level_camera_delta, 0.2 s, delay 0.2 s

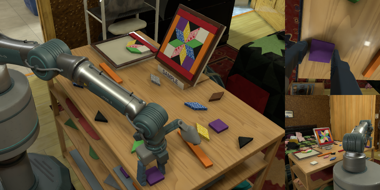R 70 820 663, 16 98 11, 83 -19 52, 63. Base. Camera 840, 1 61 79, 100 -2 0

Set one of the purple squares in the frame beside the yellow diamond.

R500500500500500500488
